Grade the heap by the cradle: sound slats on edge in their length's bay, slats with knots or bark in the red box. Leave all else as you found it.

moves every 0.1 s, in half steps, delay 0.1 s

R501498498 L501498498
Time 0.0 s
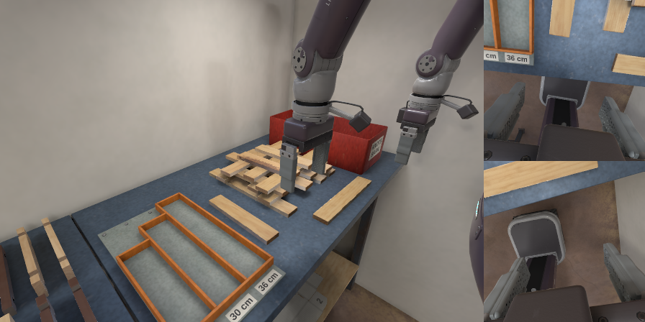C526 R608577395500600499575500567094e620456368 L530571357500600500575500566094e545458318

R501492498 L501492498
R501480498e500482500 L501480498e500482500
R499468497e499468502 L499466497e499468502
R499464497e497464505 L499464497e498464503
R500476496e498476503 L500476496e499476502
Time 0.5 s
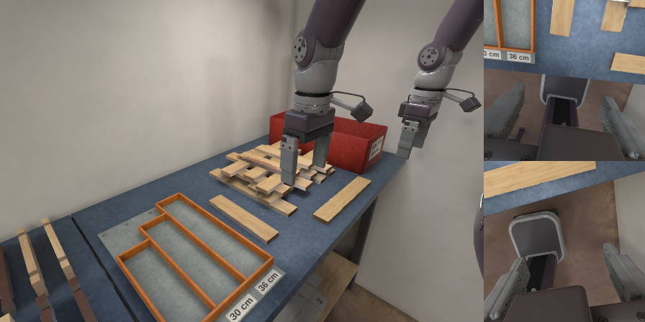C526 R608572395500600499575500567094e620453368 L530566357500600499575500566094e545454318

R501488498
L501498498
R501498498
hold
hold
B503500501
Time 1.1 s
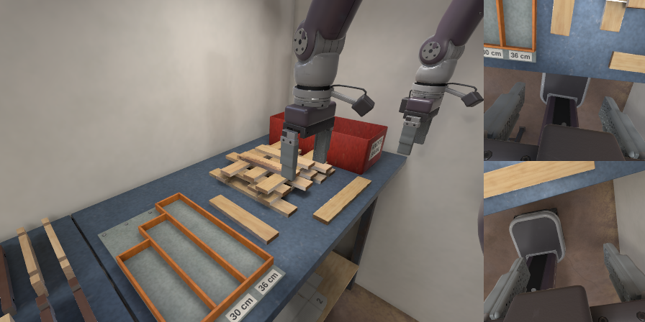C526 R608570395500600499575500567094e620450368 L530564357500600499575500566094e545451318

B512500503
B526500506
B540501510
B550501513
B555501514
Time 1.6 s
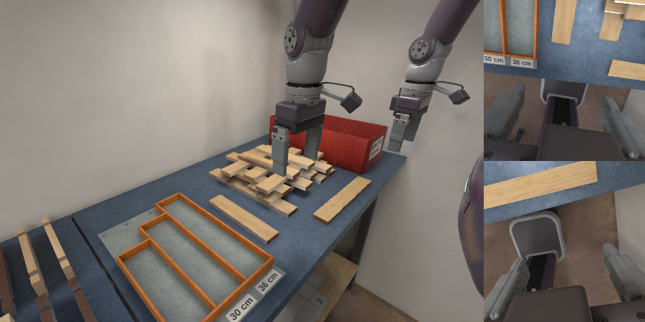C526 R602570401500600500574500568094e612450376 L524564361500600500574500567094e538451324

B555501514
B550501512
B542500510
B529500507
B514500504
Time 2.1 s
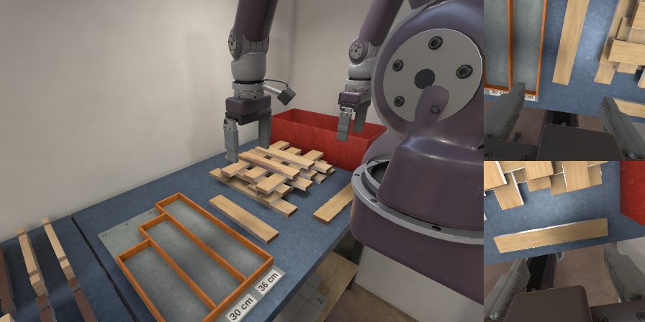C526 R577571421501600499570500571094e591449395 L501565378501600499571500570094e519451340

hold
hold
hold
hold
hold
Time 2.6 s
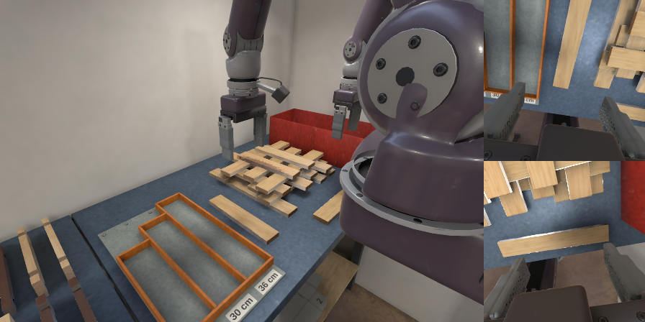C526 R575570422500600499570500571094e588449397 L499564379500600500571500571094e517451342

hold
hold
hold
R484504499500500500469 L503498495504500498460
R461512505 L502500494507500493460
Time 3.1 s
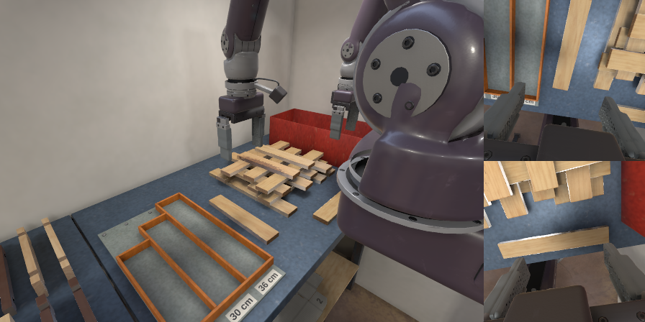C526 R574570423501600499570500571094e588450397 L498564380500600499571500571094e517451342

R425524516500498500500 L501504491513500487460
R399534520502498501500 L502506489518500483474
R383540521502498501500 L503504485520500480500
R376542521501498503500 L504502483521500478500
R376542521501496503500 L507502483521500478500
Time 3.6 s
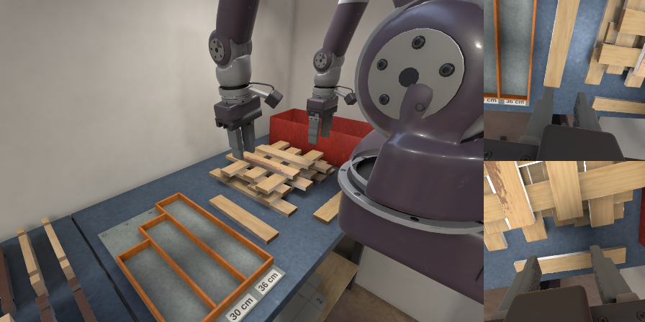C526 R555578428501600499569499572063e574458403 L499566378512599511570483570028e513451338

R378542523 L507502486523500479500
R394546519502498504500 L507502486523500479500
R418548516 L506502487522500481500
R451542509 L504502491516500487500
R481530504 L503500495510500492500
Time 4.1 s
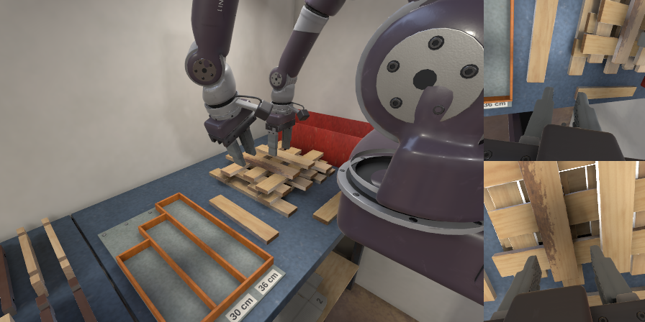C526 R526590433501600500568499574063e556475407 L500567374530591530564458564028e506453331

R497516501 L505498496505500496500
hold
hold
hold
hold
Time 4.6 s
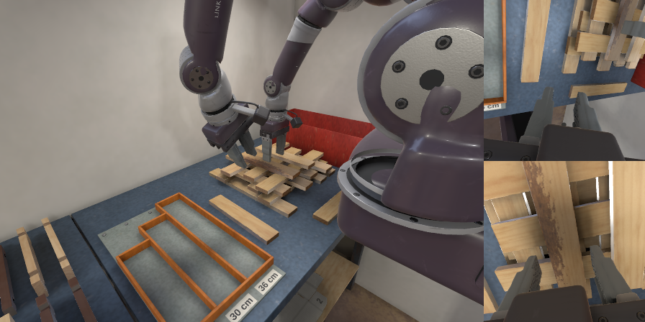C526 R524594434500600500568500574063e554479408 L501567374533588535562452562028e505454330

hold
R501496498
L502498497
hold
L502498497
R503498499
hold
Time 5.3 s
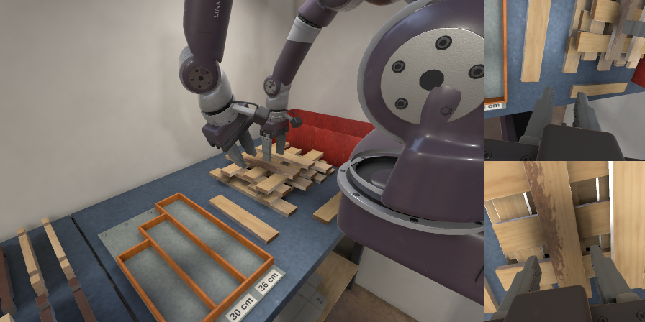C526 R524594434500600500568500574063e554479408 L501567373533588534562452562028e505454330

R501500498
R500502500
R500510500500498500500
R500520500
R500528500
R500534500
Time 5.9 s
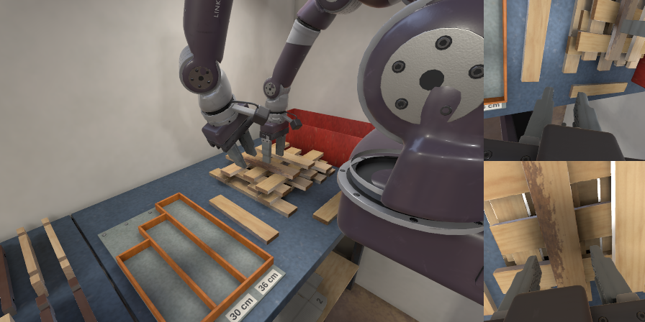C526 R524596434500600500567500574063e553481408 L501567373533588534562452562028e505454330

R503534499
R501526498
R501516498
hold
hold
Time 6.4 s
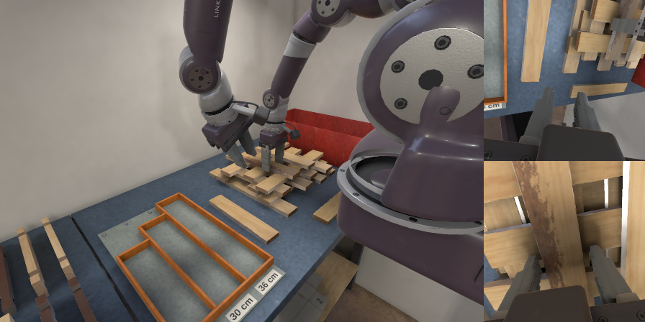C526 R523604434500600500567500574063e552487410 L501567373533588534562452562028e505454330

hold
R503498499500500500460
R503498499500500500460
R501498498500500500460
R501498498500500500490
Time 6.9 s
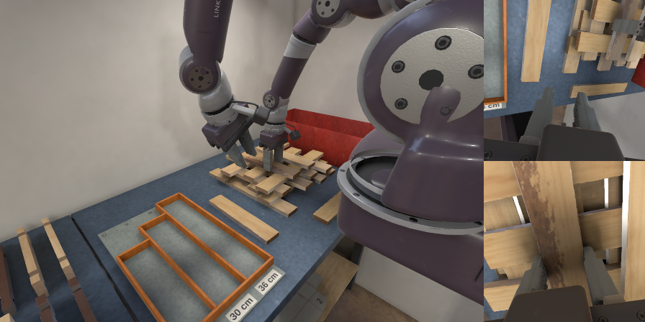C526 R523604434500600500567500574046e552487410 L501567373533588534562452562028e505454330

R501490498500500500490
R501478498500500500490
R504460501
R511438505
R527428518
R552432537
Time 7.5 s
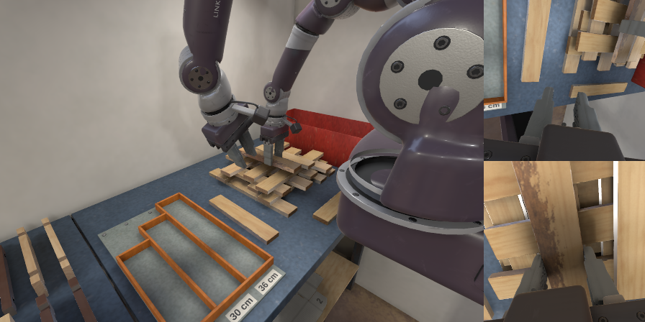C526 R524597435500600500567500574046e554481409 L501567373533588534562452562028e505454330

R576444555500502500500
R595454570
R603460577501502498500
R606460579501504498500
R607462577
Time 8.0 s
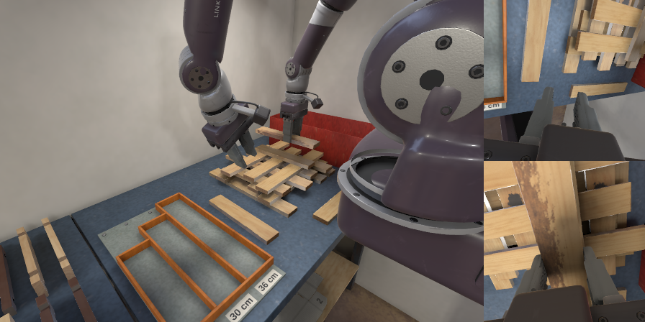C526 R543583449499600500568501574046e569470415 L501567373533588534562452562028e505454330

R609468578
R610476580501502498500
R609486581502504497500
R611490582
R609494581501502498500
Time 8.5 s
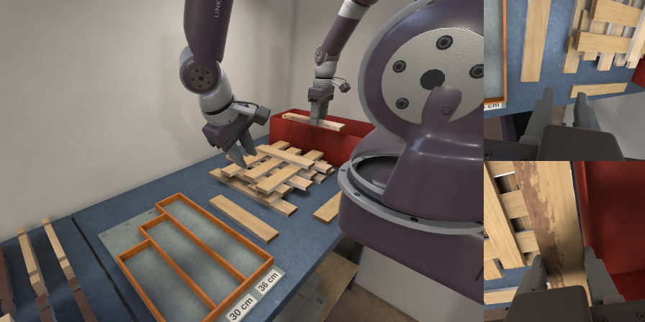C526 R570576469499600499570501572046e586468424 L501567373533588535562452562028e505454330

R599510572501502498500
R580534557
R554568538503502499500
R528600519
R510618507
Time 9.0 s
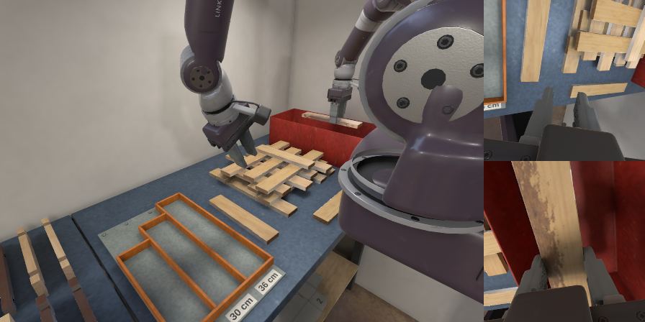C526 R592583486499600499571501570046e598479434 L501566374533588534562452562028e505454330

R502624501
R501612498
R499588497
R499558497
R499534497
